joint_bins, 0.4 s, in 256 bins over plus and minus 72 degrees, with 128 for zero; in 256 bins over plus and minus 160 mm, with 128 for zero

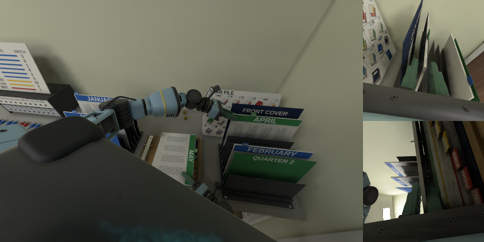R joints 10 1 -40 82 99 -33 -15, 323 153 73, 30 95 -5, 4 -7 -100, 12. L joints 75 33 -73 75 131 -34 -58, 600 49 274, 30 -90 -32, -91 -37 18, 21. Torso joints 503. Base. Head 30 45. Camera 103 40 680, 61 35 -71, 50 -87 0

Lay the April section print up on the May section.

128 128 128 128 128 128 128 32 127 119 128 120 125 130 128 0 128 128 128 128 128 128
